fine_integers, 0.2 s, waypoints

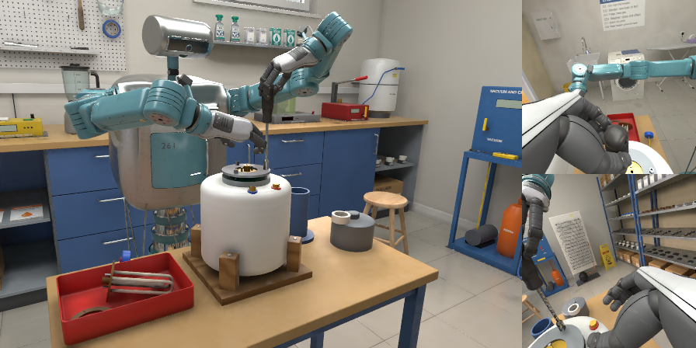R 597 -6 1090, -58 58 -57, 71 70 0, 45, tips 15 17 124, 21 77 126, 4 77 125. L 510 115 1203, -51 -19 -84, -34 94 0, 29, tips 20 -22 125, 20 -69 125, 3 -64 124. Base. Camera 1330 -410 1243, -82 51 -26, 52 85 3
59653,-556,108996,-8528,-20425,-4403,4530,1528,1685,12418,2110,7708,12574,398,7723,12507,50992,11492,120326,4412,-25311,1364,2914,1974,-2240,12455,2013,-6870,12549,263,-6438,12415,0,0,0

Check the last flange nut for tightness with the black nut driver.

59622,-555,109049,-8526,-20431,-4406,4600,1539,1660,12419,2106,7722,12574,394,7738,12510,50979,11515,120259,4408,-25308,1323,3992,1565,-1916,12458,2017,-7504,12505,314,-7137,12464,4,-2,-3
